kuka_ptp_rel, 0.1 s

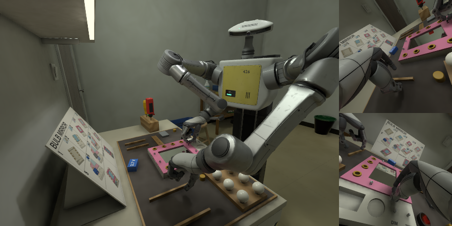R joints 102 20 -112 124 -136 100 -22, 500 -48 50, 37 0 -93, 86 -37 35, 0, tips 18 42 122, 19 59 124, 7 47 75, -11 44 67. L joints 95 46 -134 83 41 31 50, 714 120 49, 7 -25 -97, -27 93 -26, 27, tips 14 -21 134, 16 -81 135, 7 -47 80, -11 -43 71. Torso joints 686. Base. Camera 1000 444 426, -59 -75 -29, -77 63 -5

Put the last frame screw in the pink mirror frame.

R: PTP_REL {A1 -0.26, A2 -0.19, A3 -0.17, A4 -0.02, A5 -0.20, A6 0.15, A7 0.22}
L: GRIP(27.1)
